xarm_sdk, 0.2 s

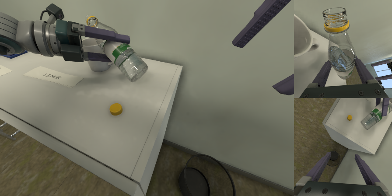R 348 -52 168, 1 28 -96, 90 41 13, 80. L 428 212 99, 64 -72 -27, -14 -46 88, 62. Camera 173 31 231, 63 26 -73, 39 -92 0
right.set_servo_cartesian([347.6, -51.6, 168.0, 172.5, -14.6, 116.5])
right.set_gripper_position(850)
left.set_servo_cartesian([427.9, 212.0, 99.5, 107.1, -23.4, 34.6])
left.set_gripper_position(655)

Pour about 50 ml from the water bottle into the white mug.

right.set_servo_cartesian([347.9, -51.7, 168.4, 172.4, -14.6, 116.5])
left.set_servo_cartesian([427.9, 212.2, 102.2, 105.5, -21.8, 35.2])
left.set_gripper_position(575)
